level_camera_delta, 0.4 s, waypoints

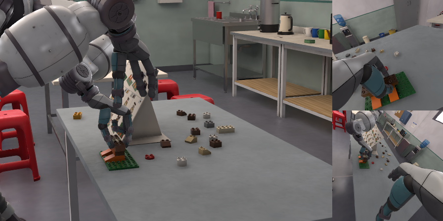R -87 259 1312, 1 100 0, 43 0 90, 119, tips 21 -14 152, 30 130 154, 6 130 155. L -164 489 1703, 8 96 -26, -96 0 -29, 12, tips 22 -35 153, 24 -80 155, 9 -55 79. Base. Camera 554, 0 22 98, 100 2 0

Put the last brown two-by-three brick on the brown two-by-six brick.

R502501499500500500500t500500500i500500500m500500500 L500512499501500501488t502472491i505529489m500500501 B500500500
